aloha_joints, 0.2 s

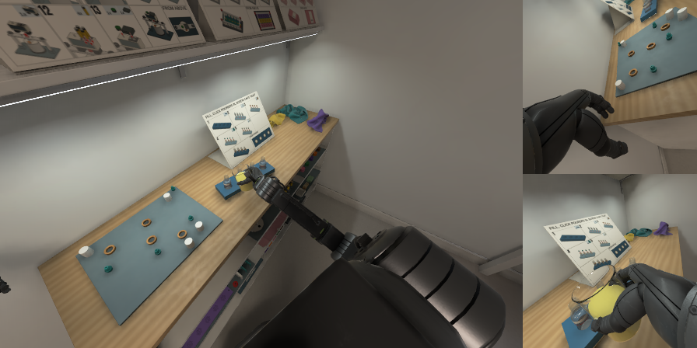R joints 6 30 -11 107 -2 -51 104, 588 -283 969, 70 43 -57, 54 -84 2, 62, tips 12 4 104, 17 78 106, 3 79 105, -11 79 102, -24 76 91. L joints 42 54 -29 60 87 -69 -54, 573 448 961, 0 0 -100, -77 64 0, 50, tips 13 -8 105, 20 -71 105, 5 -71 105, -8 -34 56, -18 -33 50. Torso joints 809. Base. Head -35 44. Camera 122 -47 1484, 59 -42 -69, -57 -82 0
[0.736, 0.934, -0.498, 1.041, 1.521, -1.198, -0.950, 0.63, 0.013, -0.008, 0.105, 0.020, -0.071, 0.105, 0.005, -0.071, 0.105, -0.008, -0.034, 0.056, -0.018, -0.033, 0.050, 0.110, 0.522, -0.193, 1.872, -0.042, -0.881, 1.810, 0.77, 0.012, 0.004, 0.104, 0.017, 0.078, 0.106, 0.003, 0.079, 0.105, -0.011, 0.079, 0.102, -0.024, 0.076, 0.091, 0.809, 0.000, 0.000, 0.000, -0.611, 0.761]

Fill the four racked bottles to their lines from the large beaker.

[0.735, 0.935, -0.497, 1.041, 1.522, -1.198, -0.951, 0.63, 0.013, -0.008, 0.105, 0.020, -0.071, 0.105, 0.005, -0.071, 0.105, -0.008, -0.034, 0.056, -0.018, -0.033, 0.049, 0.225, 0.571, -0.277, 1.820, 0.069, -0.997, 1.694, 0.58, 0.014, 0.042, 0.097, 0.017, 0.060, 0.106, 0.003, 0.065, 0.104, -0.010, 0.072, 0.102, -0.024, 0.075, 0.092, 0.809, 0.000, 0.000, 0.000, -0.609, 0.761]
